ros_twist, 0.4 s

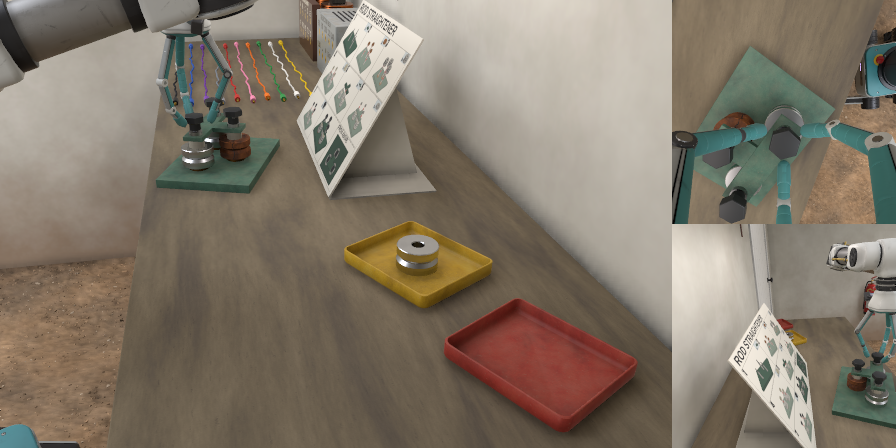R 524 23 114, 0 0 -100, -77 63 -1, 43, tips 0 -28 200, 24 14 199, -25 14 200. Base. Camera 72 -1002 465, 53 71 -46, 80 -60 0

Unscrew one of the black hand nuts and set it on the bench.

twist: {linear: {x: 0.001, y: 0.000, z: 0.000}, angular: {x: 0.00, y: 0.00, z: -0.93}}
gripper: {position: 0.033}
thumb: {thumb_x: 0.000, thumb_y: 0.012, thumb_z: 0.000}
index: {index_x: -0.010, index_y: -0.004, index_z: 0.000}
middle: {middle_x: 0.012, middle_y: -0.007, middle_z: 0.000}
cmd_vel: {linear: {x: 0.000, y: 0.000}, angular: {z: 0.000}}
